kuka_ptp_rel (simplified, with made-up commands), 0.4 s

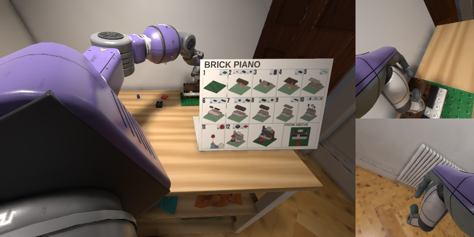R joints 49 124 4 97 -82 77 -131, 455 -491 326, 0 0 -100, 76 -65 0, 7, tips 17 31 107, 18 63 108, 6 44 74, -10 40 66. L joints -36 108 67 60 93 -51 8, 594 591 88, 0 -1 -100, -95 -32 0, 16, tips 17 -25 106, 17 -68 108, 6 -45 63, -11 -43 56. Torso joints 259. Base. Head 60 40. Camera 172 73 391, 38 66 -64, 87 -50 0

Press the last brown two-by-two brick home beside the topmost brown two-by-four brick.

R: PTP_REL {A1 -0.07, A2 -0.05, A3 -0.02, A4 -0.01, A5 -0.04, A6 -0.05, A7 0.01}
R: GRIP(6.5)
L: PTP_REL {A1 -1.88, A2 0.24, A3 0.71, A4 -0.35, A5 0.09, A6 1.14, A7 0.04}
L: GRIP(7.0)
L: SET_thumb({thumb_x -0.2, thumb_y -0.9, thumb_z -0.1})
L: SET_index({index_x 0.4, index_y 1.0, index_z 0.2})
L: SET_middle({middle_x 0.0, middle_y -0.5, middle_z -0.9})
